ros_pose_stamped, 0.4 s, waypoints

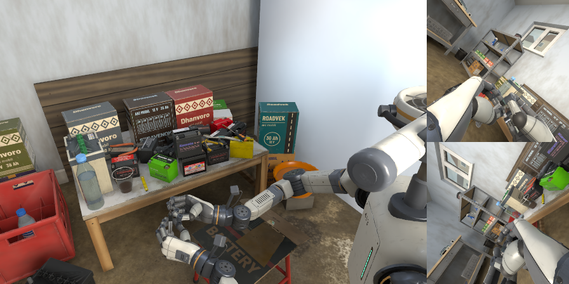R 613 -38 504, 65 75 15, 75 -66 2, 4, tips 18 33 106, 18 61 108, 7 43 74, -10 40 66, -21 39 60. L 610 -36 466, 54 -84 -2, -82 -52 -23, 10, tips 14 -34 124, 22 -61 124, 4 -58 125, -10 -43 56, -22 -42 51. Camera 300 516 1107, 25 -83 -51, -96 -27 -3
right_pose: {position: {x: 0.6132, y: -0.0384, z: 0.5044}, orientation: {x: -0.591, y: -0.276, z: -0.693, w: 0.307}}
right_gripper: {position: 0.0044}
right_thumb: {thumb_x: 0.0177, thumb_y: 0.0328, thumb_z: 0.1061}
right_index: {index_x: 0.0179, index_y: 0.0613, index_z: 0.1079}
right_middle: {middle_x: 0.0067, middle_y: 0.0430, middle_z: 0.0739}
right_ring: {ring_x: -0.0099, ring_y: 0.0404, ring_z: 0.0662}
right_little: {little_x: -0.0209, little_y: 0.0387, little_z: 0.0600}
left_pose: {position: {x: 0.6103, y: -0.0364, z: 0.4664}, orientation: {x: 0.583, y: -0.413, z: 0.649, w: 0.260}}
left_gripper: {position: 0.0100}
left_thumb: {thumb_x: 0.0144, thumb_y: -0.0344, thumb_z: 0.1241}
left_index: {index_x: 0.0224, index_y: -0.0605, index_z: 0.1244}
left_middle: {middle_x: 0.0038, middle_y: -0.0583, middle_z: 0.1249}
left_ring: {ring_x: -0.0099, ring_y: -0.0429, ring_z: 0.0555}
left_little: {little_x: -0.0221, little_y: -0.0422, little_z: 0.0509}

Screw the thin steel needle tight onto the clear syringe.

right_pose: {position: {x: 0.5890, y: -0.0419, z: 0.5156}, orientation: {x: -0.555, y: -0.349, z: -0.659, w: 0.369}}
right_gripper: {position: 0.0047}
right_thumb: {thumb_x: 0.0177, thumb_y: 0.0327, thumb_z: 0.1061}
right_index: {index_x: 0.0177, index_y: 0.0611, index_z: 0.1079}
right_middle: {middle_x: 0.0066, middle_y: 0.0431, middle_z: 0.0741}
right_ring: {ring_x: -0.0099, ring_y: 0.0405, ring_z: 0.0662}
right_little: {little_x: -0.0210, little_y: 0.0391, little_z: 0.0596}
left_pose: {position: {x: 0.5878, y: -0.0396, z: 0.4778}, orientation: {x: 0.546, y: -0.478, z: 0.609, w: 0.322}}
left_gripper: {position: 0.0000}
left_thumb: {thumb_x: 0.0149, thumb_y: -0.0574, thumb_z: 0.1151}
left_index: {index_x: 0.0221, index_y: -0.0512, index_z: 0.1215}
left_middle: {middle_x: 0.0048, middle_y: -0.0438, middle_z: 0.1172}
left_ring: {ring_x: -0.0099, ring_y: -0.0430, ring_z: 0.0552}
left_little: {little_x: -0.0217, little_y: -0.0422, little_z: 0.0510}
